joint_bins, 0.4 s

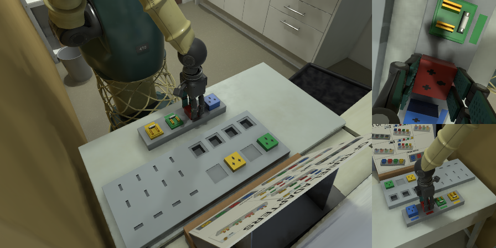R joints 151 -4 28 122 -18 -33 134, 563 13 70, 0 -1 -100, -100 3 0, 50. Torso joints 443. Camera 1062 -315 705, -55 32 -77, 55 84 -4

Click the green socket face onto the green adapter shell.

129 128 128 128 128 127 128 145 128
